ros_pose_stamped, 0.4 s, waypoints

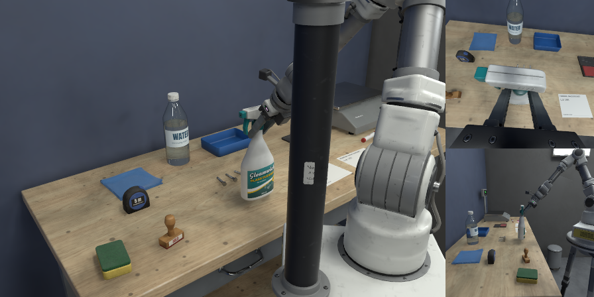R 454 250 224, 46 45 -77, 70 -71 0, 33. Camera -586 169 654, 90 15 -42, 16 -99 -3
pose: {position: {x: 0.4541, y: 0.2501, z: 0.2235}, orientation: {x: -0.869, y: -0.359, z: -0.316, w: 0.129}}
gripper: {position: 0.0326}

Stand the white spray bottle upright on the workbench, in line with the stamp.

pose: {position: {x: 0.4535, y: 0.2397, z: 0.1990}, orientation: {x: -0.868, y: -0.359, z: -0.317, w: 0.131}}
gripper: {position: 0.0000}
